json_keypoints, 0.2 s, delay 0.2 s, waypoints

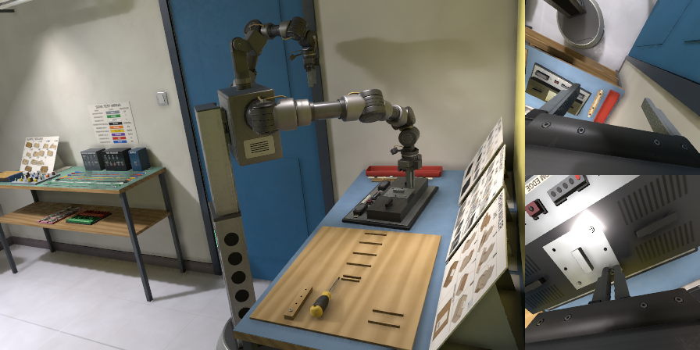R 646 -200 83, -1 2 -100, 86 50 0, 8. L 430 289 509, 0 0 -100, 44 90 0, 110. Base. Camera -219 -1737 738, 16 94 -30, 97 -21 -15
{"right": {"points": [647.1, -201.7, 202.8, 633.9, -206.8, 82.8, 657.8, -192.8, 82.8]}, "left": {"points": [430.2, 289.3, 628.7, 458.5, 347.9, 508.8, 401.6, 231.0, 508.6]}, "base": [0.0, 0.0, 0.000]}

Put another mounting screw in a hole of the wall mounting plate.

{"right": {"points": [647.1, -201.5, 195.4, 637.3, -204.7, 75.4, 654.6, -194.6, 75.4]}, "left": {"points": [430.3, 289.2, 628.6, 458.7, 347.9, 508.7, 401.8, 231.0, 508.6]}}
